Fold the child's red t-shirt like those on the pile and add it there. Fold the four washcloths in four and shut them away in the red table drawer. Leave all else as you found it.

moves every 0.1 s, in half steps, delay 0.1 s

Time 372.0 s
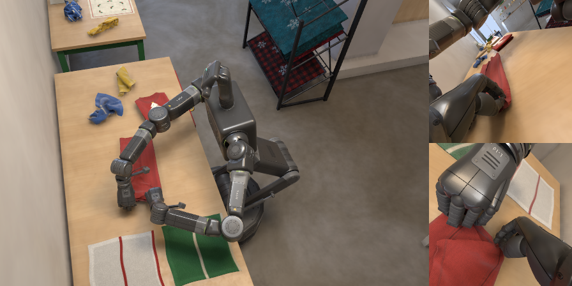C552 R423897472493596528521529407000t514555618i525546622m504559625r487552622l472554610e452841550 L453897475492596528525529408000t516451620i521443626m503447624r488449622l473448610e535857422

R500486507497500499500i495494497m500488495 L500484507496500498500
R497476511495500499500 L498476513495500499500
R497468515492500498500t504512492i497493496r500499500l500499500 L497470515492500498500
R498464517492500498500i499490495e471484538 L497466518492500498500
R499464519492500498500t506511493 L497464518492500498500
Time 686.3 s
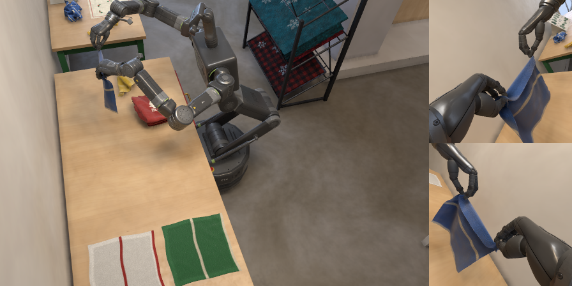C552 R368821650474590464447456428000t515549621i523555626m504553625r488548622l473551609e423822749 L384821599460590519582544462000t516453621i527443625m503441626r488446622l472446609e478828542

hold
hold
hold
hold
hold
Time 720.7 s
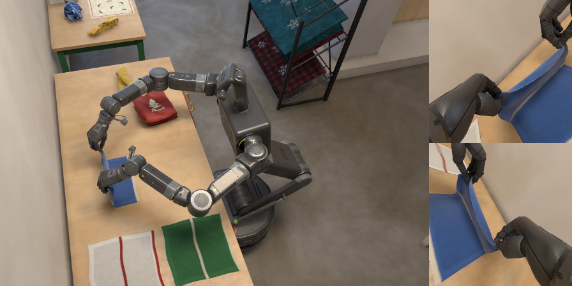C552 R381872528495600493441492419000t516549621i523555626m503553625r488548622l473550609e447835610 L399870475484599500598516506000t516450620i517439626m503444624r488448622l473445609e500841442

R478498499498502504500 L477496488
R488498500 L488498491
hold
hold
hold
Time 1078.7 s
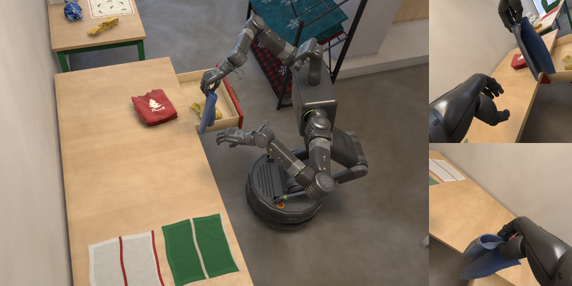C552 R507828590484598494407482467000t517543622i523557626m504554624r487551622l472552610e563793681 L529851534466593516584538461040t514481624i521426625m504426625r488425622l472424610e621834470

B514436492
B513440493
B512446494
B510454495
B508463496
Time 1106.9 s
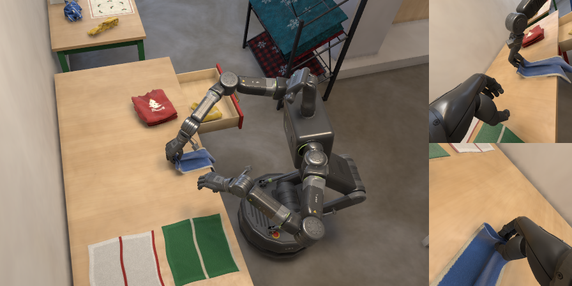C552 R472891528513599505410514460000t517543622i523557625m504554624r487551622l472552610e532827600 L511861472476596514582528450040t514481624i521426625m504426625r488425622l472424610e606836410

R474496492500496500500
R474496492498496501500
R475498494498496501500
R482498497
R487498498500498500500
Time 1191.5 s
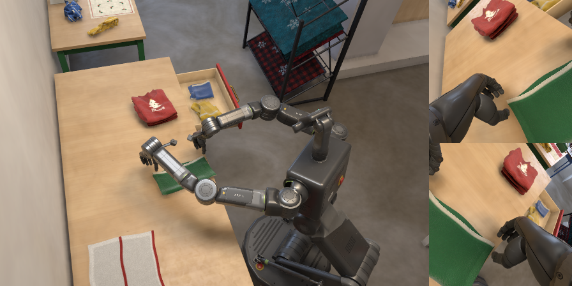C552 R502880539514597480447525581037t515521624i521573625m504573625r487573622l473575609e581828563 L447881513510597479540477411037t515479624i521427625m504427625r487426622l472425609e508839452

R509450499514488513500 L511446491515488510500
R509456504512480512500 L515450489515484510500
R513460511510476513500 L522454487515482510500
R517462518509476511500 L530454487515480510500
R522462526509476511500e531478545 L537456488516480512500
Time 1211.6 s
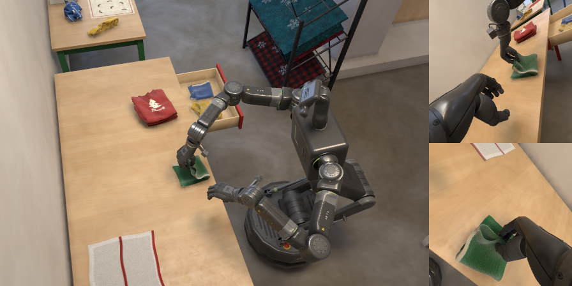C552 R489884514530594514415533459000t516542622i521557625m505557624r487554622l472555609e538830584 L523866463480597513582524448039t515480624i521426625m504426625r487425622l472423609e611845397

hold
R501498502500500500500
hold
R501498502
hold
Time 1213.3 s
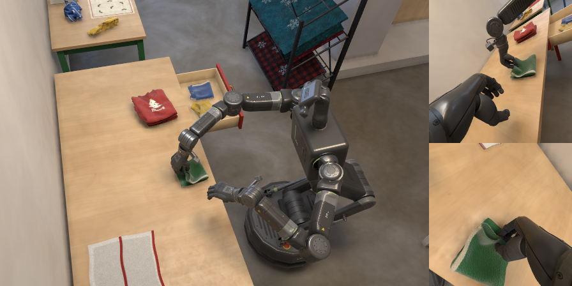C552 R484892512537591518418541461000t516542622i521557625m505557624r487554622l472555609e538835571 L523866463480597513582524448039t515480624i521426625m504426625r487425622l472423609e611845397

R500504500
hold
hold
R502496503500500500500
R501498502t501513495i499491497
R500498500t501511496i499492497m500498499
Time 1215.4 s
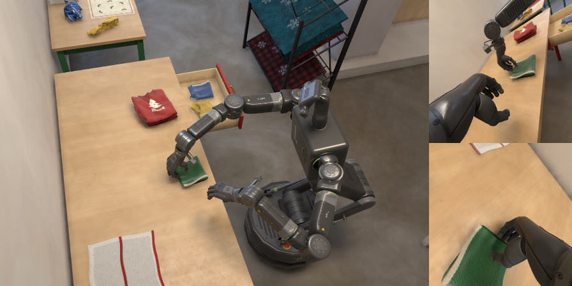C552 R479891509532594515415535460035t515522624i521572626m504572625r487573622l472574610e539834569 L523866463480597513582524448039t515480624i521426625m504426625r487425622l472423609e611845397

R496488500497500506500t500493500i500506500m500506500r500506500l500507500
R497486499497500506500t500498500i500501500m500501500r500501500l500501499
R501476502495500512500t500494500i500506500m500506500r500506500l500506499
R505468504493500516500t500499500i500501500m500502500r500501500l500501500
R510456508491500519500t500496500i500504500m500505500r500504500l500504500
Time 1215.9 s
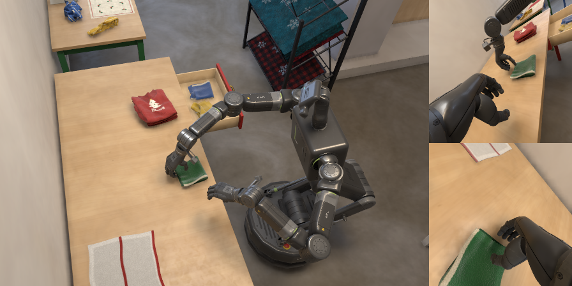C552 R477887509523597511413526459048t515515624i521578626m504578625r487579622l472581609e538832575 L523866463480597513582524448039t515480624i521426625m504426625r487425622l472423609e611845397

R512452509491500519500t500498500i500502500m500501500r500502500l500501500
R515454510492500518500t500497500i500503500m500503500r500504500l500503500
R518466508491500517500m500501500r500502500
R522480510491500519500t500497500i500503500m500503500r500503500l500503500e504486555
R526492513489500520500e505488557
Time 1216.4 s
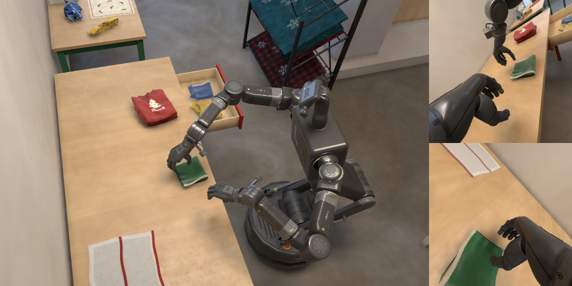C552 R480878510507600504410508458054t514512624i521581626m504581625r487582622l472585609e538827588 L523866463480597513582524448039t515480624i521426625m504426625r487425622l472423609e611845397

R533498518488500523500t501496500i500503500m500503500r500503500l500502500
R540498521488500523500t501498500
R546498524488500523500t500497500i500503500m500503500r500503500l501501500
R550500526488500523500t500498500l500502500
R558500528488500523500t500497500i500503500m500503500r500503500l500503500
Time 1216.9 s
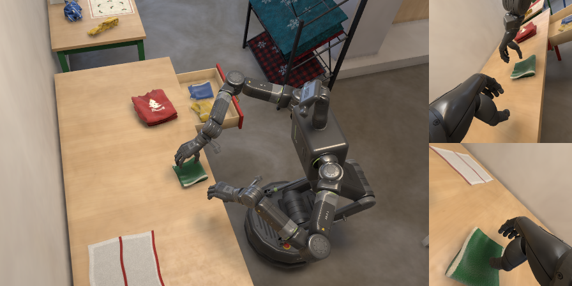C552 R488878514489599495410488458062t515509625i521585626m504585625r487586622l473587609e540826601 L523866463480597513582524448039t515480624i521426625m504426625r487425622l472423609e611845397

R562500531488500523500t500497500m500503500l500503500
R568500532488500523500t500497500i500503500m500503500r500503500l500502499e520516558
R566500533490500522500
R545500522495500515500
R520500511t500499500
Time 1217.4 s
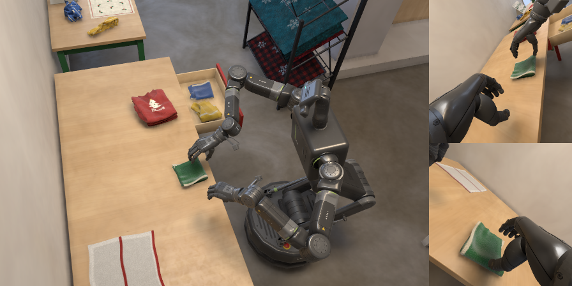C552 R503878521469594486415466460069t515505625i521589626m504589625r487590622l473588610e545831617 L523866463480597513582524448039t515480624i521426625m504426625r487425622l472423609e611844397

R503500501500500500500l499504499
hold
hold
hold
R510518508t500497500i500503500m500503500r501503500l500503499
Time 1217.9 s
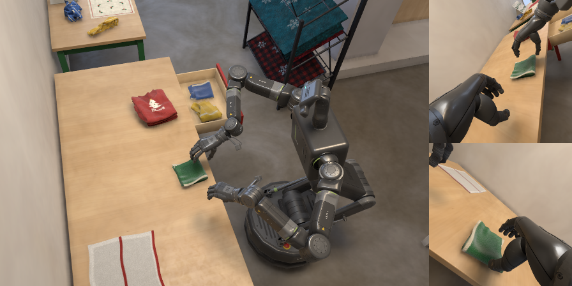C552 R503878521469594486415466461070t515504625i521589626m504589625r487590622l472592608e545831617 L523866463480597513582524448039t515480624i521426625m504426625r487425622l472423609e611844397

R515538514500502500500m500504500
R519550517500504500500t500495500i500505500m500505500r500505500l500504498
R515546514t500497500r500503500l500502499e501526506
R513542511498504501500t500495500i500505500m500505500r500505500l500504498e501522502
R508536509t500497500i500503500m500503500r500503500
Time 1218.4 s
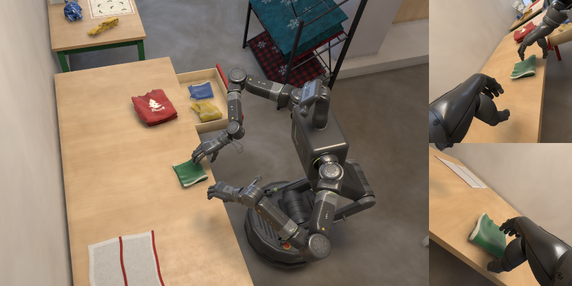C552 R506888524469594486414466462080t515499625i521594626m504594625r488595622l473593608e546837619 L523866463480597513582524448039t515480624i521426625m504426625r487425622l472423609e611844397

R505532504502502499500
R502534503504500495500l499503499
R500530500503500494500t500505501i500498500m500499500
R500528500502500492500t500501500i500499500r500499500
R500520500502500492500t500504501i500499500
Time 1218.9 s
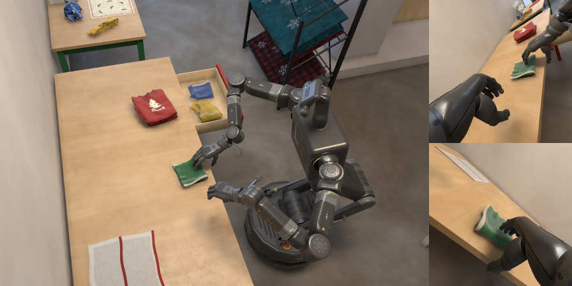C552 R507897525472595488412469463082t515499625i521596626m504596625r488597622l472597606e545841618 L523866463480597513582524448039t515480624i521426625m504426625r487425622l472423609e611844397

R501514502t500499500i500499500m500498500l500498501
R504508502501500502500t501500500i499500500m500499500r500494500l500495502
R506504503498500508500t500506500i500497500m500498500
R509502504495500512500t500501499i500496500m500495500r500497500
R510502506494500513500t500503499i500494500r500496500l500496501
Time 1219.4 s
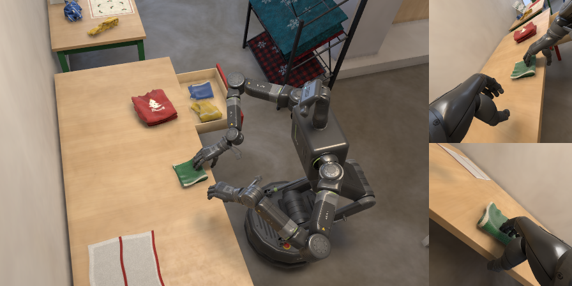C552 R507899525470594487413467463076t515503625i521594626m504594625r488592622l473592608e546844618 L523866463480597513582524448039t515480624i521426625m504426625r487425622l472423609e611844397

R510502506494500513500m500495500r500496500
R513502506494500513500t500504500i500496500m500495500r500496500l500495501e505514509
R516500507494500513500t500505500i500496500m500495500r500495500l500496501
R517500506494500513500t500505500i500493500m500495500r500495500l500495500
R516500507495500515500t500504500i500496500m500495500r500495500l500496500
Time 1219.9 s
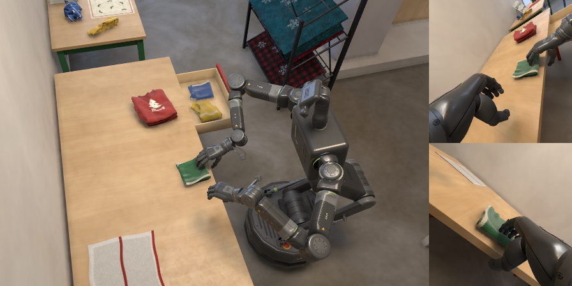C552 R510900526460590483417457464067t515506624i521588626m504588625r488586622l473586609e547847620 L523866463480597513582524448039t515480624i521426625m504426625r487425622l472423609e611845397

R516500507495500515500t500504500i500494500m500493500r500495500l500496500
R516502507494500513500t500504500r500495500l500496500
R513500506494500513500t500504500i500495500m500495500r500495500l500495500
R515500505491500517500t500504500i500495500m500495500r500495500
R512500505492500518500t500504500i500495500m500495500
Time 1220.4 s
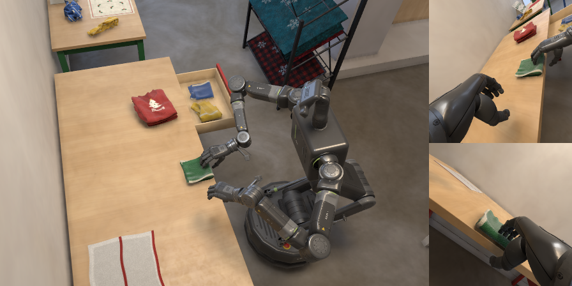C552 R512900527450584479423446467053t515512624i521581626m504581626r488578622l473579609e549852622 L523866463480597513582524448039t515480624i521426625m504426625r487425622l472423609e611845397

R509502504494500513500t500504500i500495500m500495500
R504500502497500506500t500504500
Rt500504500i500497500r500495500l500495500
Rt500511499i500494499m500496499r500494500l500494500
Rt500502500i500498500m500498500r500499500l500499500
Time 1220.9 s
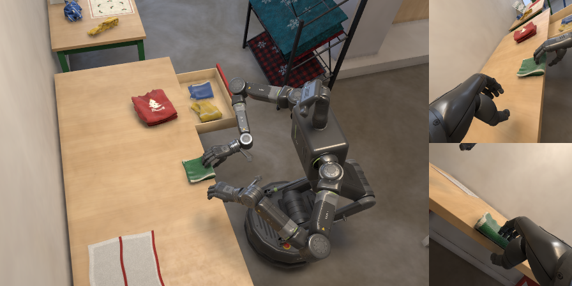C552 R513900527444579476427438469040t515520624i521575625m504575625r488572622l473574609e551856623 L523866463480597513582524448039t515480624i521426625m504426625r487425622l472423609e611845397

Rt500499500i500501500m501500500r500503500l500503500
Ri500502500r500505500
Rr500503500
Rr500501500
Rt500501500i500498500m500498500r500498500l500499500
R506500503496500509500t500505500r500494500l500495500e502504499
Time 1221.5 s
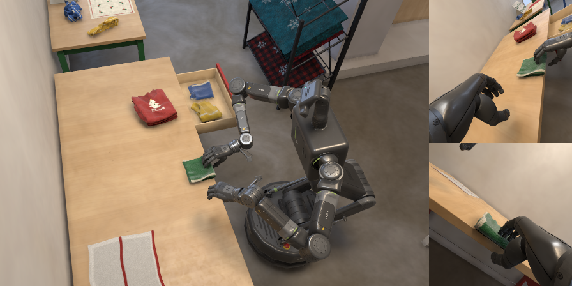C552 R513900527444579476427439469041t515519624i521575625m504575625r488576622l473577609e551856623 L523866463480597513582524448039t515480624i521426625m504426625r487425622l472423609e611845397

R510502506494500517500t500502500r500498500l500498500
R515502505492500521500t500502500i500498500r500495500l500495500
R513502506490500522500t500508498i500495499m500496499r500495500l500496500
R512502505490500522500t500502500i500495500m500495500r500497500l500498500
R510504506490500522500t500504500i500498500m500498500r500498500l500498500
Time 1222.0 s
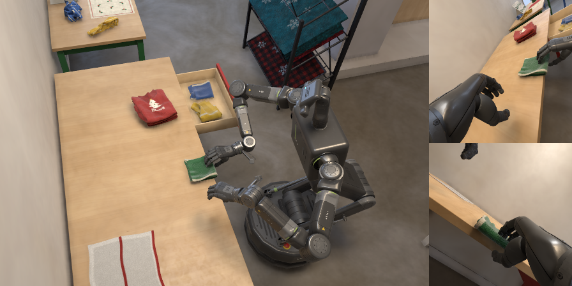C552 R515900528433568471437427473031t515526623i521571625m504572625r488569622l473571609e552860623 L523866463480597513582524448039t515480624i521426625m504426625r487425622l472423609e611844397

R509502504490500522500t500498501m500499500
R507502505490500522500t500502501i500495500m500495500r500497500l499497500
R506500503493500516500t500503499i500496499m500497499r500496500l499497500e501514495
R504498502496500509500t500501500i500499500m500498500l500498500
R503494501497500506500i500498500m500498500r500497499l500498500
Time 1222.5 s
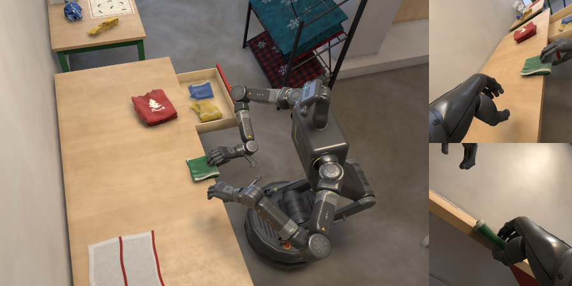C552 R517901529423554467450416479025t515528624i521567625m504568625r488566622l472568609e555867623 L523866463480597513582524448039t515480624i521426625m504426625r487425622l472423609e611845397

R503494501499500505500t500506499i500497500m500498500r500497499l500497500
R503494501499500505500t501515496i500492498m500496498
R501494502499500505500t502521493i499489497m500494498r500498500l500498500
R501494502496500505500r500498500l500498500
R504494502498500504500m500496499r500498500
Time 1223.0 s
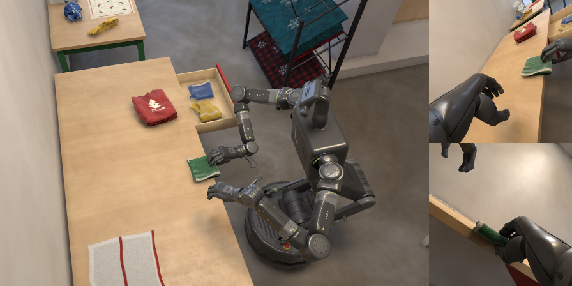C552 R517899528420550466454413480006t516541620i520562624m504563624r488562621l472564609e555867622 L523866463480597513582524448039t515480624i521426625m504426625r487425622l472423609e611845397

Rt501508497i500493498r500498500l500498500
R504496502m500497499
Rt501509497i500492498m500496499r500498500
Rl500499500
R503496501
Rt501510497i500491498m500496499r500498500l500498500
hold
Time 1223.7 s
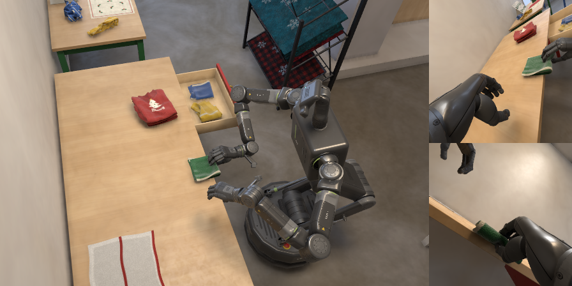C552 R517899529420549466455413481005t516542621i521561624m504562624r488560621l472562609e555868623 L523866463480597513582524448039t515480624i521426625m504426625r487425622l472423609e611845397

Ri500491497m500495499
Rt501511496i499490497m500494499r500498500l500498500
hold
Rr500498500
Rt501512495i500489496r500498500l500499500
Rt501513495m500494498
hold
hold
Rl500499500
Rr500498499
R503500501
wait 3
R498488501 L504498502
R497476499502500496500 L505496501
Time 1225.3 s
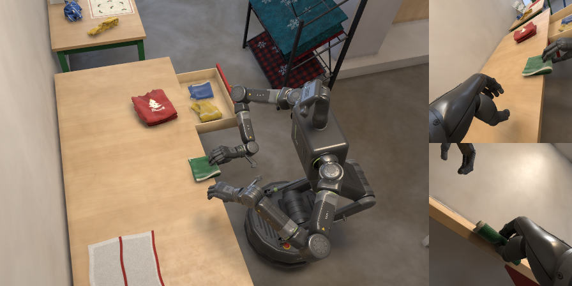C552 R517899529420549466455413481004t516542622i521561625m504561625r487556622l473557609e555868623 L523866463480597513582524448039t515480624i521426625m504426625r487425622l472423609e611845397

R493460500502500492500e491470505 L508494502
R492452498505500488500 L509492504
R489446497505500488500 L510492506
R489446497505500488500 L512492505
R487446498505500488500i500488497 L513494506
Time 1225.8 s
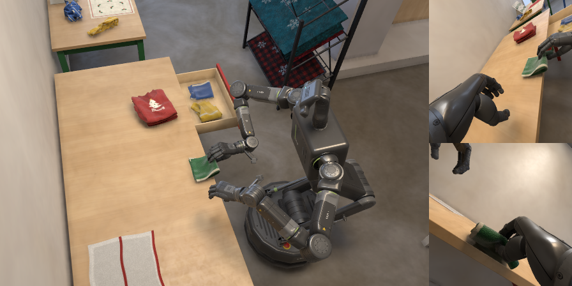C552 R515890528423555467449417478004t516542622i521561625m504560625r487556621l473557609e553861624 L524865464480597513582524448039t515480624i521426625m504426625r487425622l472423609e612844397

R486448499506500487500t501513495e490454506 L513494506
R484448500506498487500i499488496e491448508 L515494505
R482448506505498488500t501515494m501494497r500499500l500499500e494448510 L516494504
R482448508505500488500 L518494508
R478450510505500488500i500488496 L518494508
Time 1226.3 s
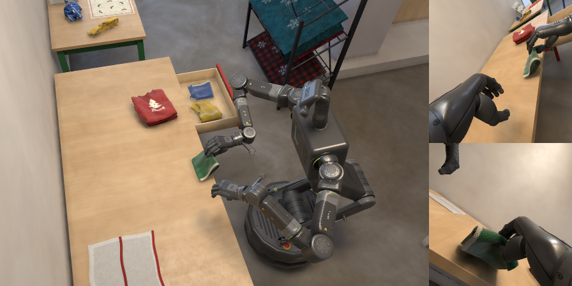C552 R511877528431566470440424474004t516542622i520560625m504560625r487555622l473557609e551848627 L528864465480597513582524448039t515480624i521426625m504426625r487425622l472423609e614844396

R477450511506498487500m500494498r500499500 L518494508
R476452514506498487500 L518496508
R480458514504500491500 L518496508
R485470511503500494500 L515498505
R492484507 L508498502
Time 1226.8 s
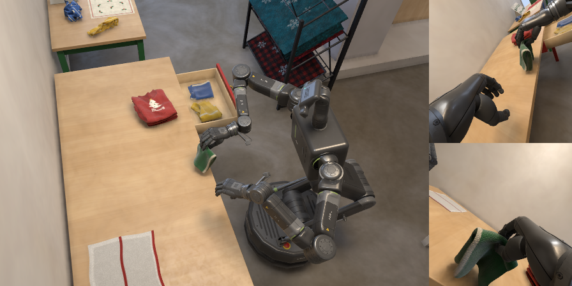C552 R506868531437573472433432470004t517541622i521560626m504559625r487555622l473556609e553840631 L531863466480597513582524448039t515480624i521426625m504426625r487425622l472423609e616843395

hold
hold
hold
hold
hold
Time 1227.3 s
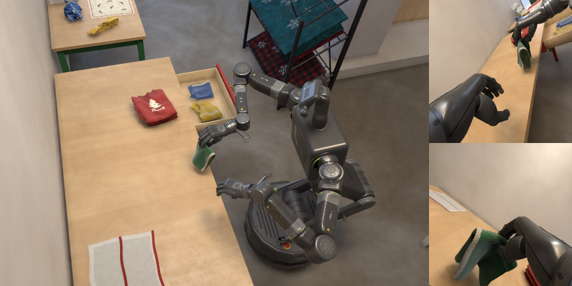C552 R505866531439574473432433470004t517541622i521560626m504559625r487555622l473556609e553838631 L532863466480597513582524448039t515480624i521426625m504426625r487425622l472423609e616843395

hold
B500498500
Rr500499500 B500493498
B499483496
B499473494
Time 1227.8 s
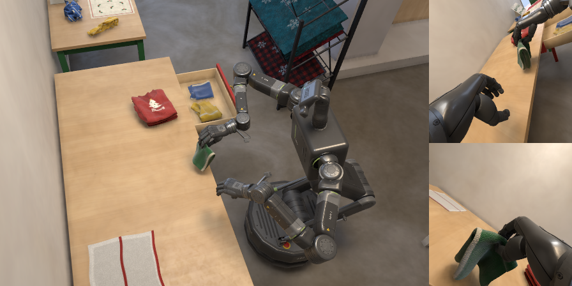C552 R505866532439574473432433470004t517541622i521560626m504559625r487555622l473556609e553838632 L532863467480597513582524448039t515480624i521426625m504426625r487425622l472423609e616843396

B498464493
B498456491
B497448489
B497443488
B497437487
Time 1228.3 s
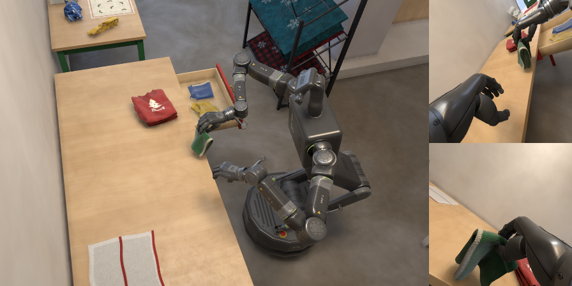C552 R503866556438574475432433472004t517541622i521560626m504559625r487554622l473556609e554838655 L528863491480597514580524445039t515480624i521426625m504426625r487425622l472423609e609843417

B497433486
B496430485
B496430485
B496429485
B496431485
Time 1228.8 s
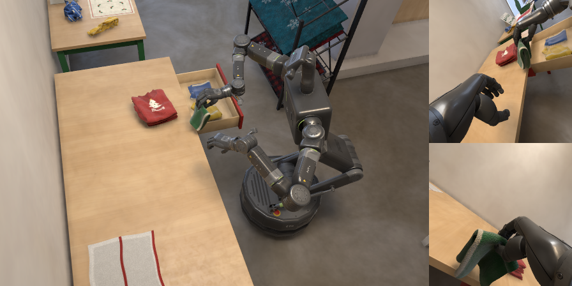C552 R500866604436574478430433476004t517541622i521560626m504559625r487554622l473556609e557838703 L521863537481597515577524441039t515480624i521426625m504426625r487425622l472423609e598843462

Rm500494497 B496433486
B497437487
B497442488
B497448489
B498456491
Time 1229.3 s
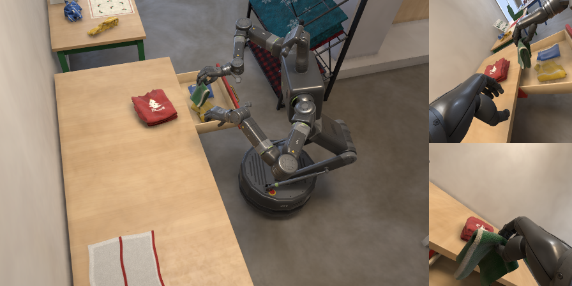C552 R500866645435574481429433479003t516541622i521560626m504559625r487554622l473556609e562838740 L518863577482597516574524437039t515480624i521426625m504426625r487425622l472423609e591843497

B499464492
B499472494
B499481496
B499491498
hold
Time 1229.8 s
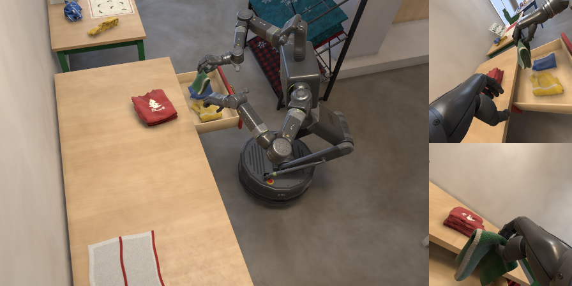C552 R501866663435574483428433481003t516541622i521560626m504559625r487554622l473556609e564838754 L517863595482597516572524435039t515480624i521426625m504426625r487425622l472423609e589843510

hold
L502498499
hold
hold
hold
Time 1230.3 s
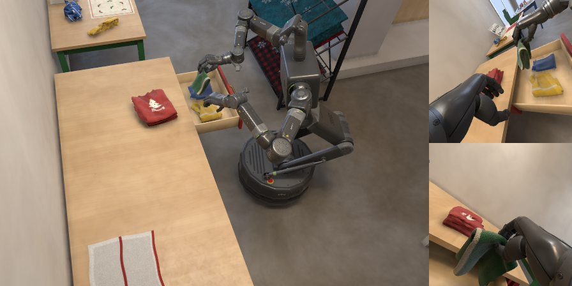C552 R501866663435574483428433481003t516541622i521560626m504559625r487554622l473556609e564838754 L517863595482597516572524435039t515480624i521426625m504426625r487425622l472423609e589843511

hold
hold
hold
hold
hold
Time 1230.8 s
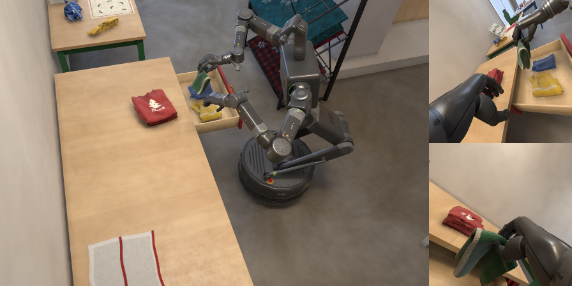C552 R501866663435574483428433481003t516541622i521560626m504559625r487554622l473556609e564838754 L517863595482597516572524435039t515480624i521426625m504426625r487425622l472423609e589843511

hold
hold
hold
R491500505 L502498503
R478500510501498497500 L503500505
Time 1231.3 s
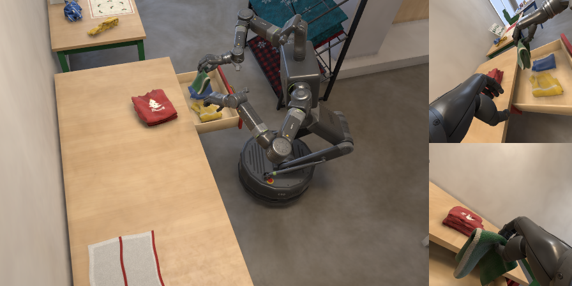C552 R501866663435574483428433481003t516541622i521560626m504559625r487554622l473556609e564838754 L517863595482597516572524435039t515480624i521426625m504426625r487425622l472423609e589843511

R461502520 L502500508
R451502524501498497500 L501502509499500498500
R445506525501498495500 L502502511
R445506525501496495500e503488501 L502502511497502499500
R445504525501496495500 L503502510
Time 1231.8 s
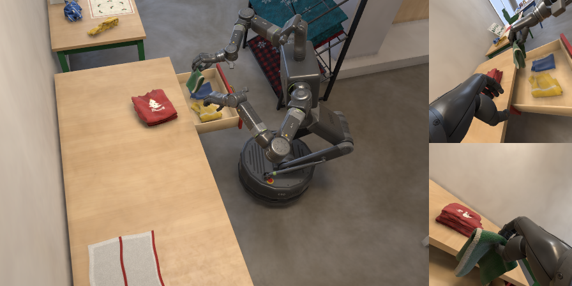C552 R490868668438577483426436479003t516541622i521560626m504559625r487554622l473556609e566837756 L517864597483597516572523435039t515480624i521426625m504426625r487425622l472423609e587844512

R446504527 L503502510
R445506525500498496500 L503502510499500498500
R445506525501498495500 L502502511
R445504525501498495500 L502500511
R447504524502498496500e489488490 L502502511499502498500
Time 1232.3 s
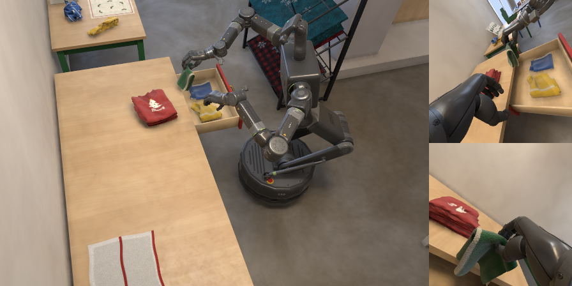C552 R477869674442579482424439477003t516541622i521560626m504559625r487554622l473556609e565836755 L517865599484598515572522434039t515480624i521426625m504426625r487425622l472423609e585844513

R456504519501498497500e489488490 L503500510
R467500515501498497500 L501500506
R483500507
hold
hold
